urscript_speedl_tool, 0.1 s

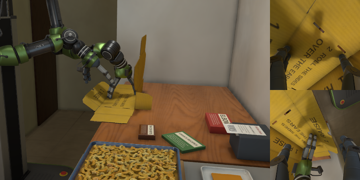R -159 318 1315, 31 89 34, -84 9 53, 126, tips 0 -75 146, 12 74 146, -12 74 147. L -48 402 1387, 0 100 -1, 88 1 47, 126, tips 0 75 145, 12 -74 147, -12 -74 147. Base. Camera 419, 1 26 96, 100 -3 0

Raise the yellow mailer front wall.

speedl(in_tool([0.077, 0.042, 0.202, 0.28, 0.20, -0.43]), a=5) # right
rq_move(0) # right
set_thumb([0.000, 0.000, 0.000]) # right
set_index([0.000, 0.000, 0.000]) # right
set_middle([0.000, 0.000, 0.000]) # right
speedl(in_tool([0.000, 0.000, 0.000, 0.00, 0.00, 0.00]), a=5) # left
rq_move(0) # left
set_thumb([0.000, 0.000, 0.000]) # left
set_index([0.000, 0.000, 0.000]) # left
set_middle([0.000, 0.004, -0.010]) # left
set_base([0.000, 0.000, 0.00])
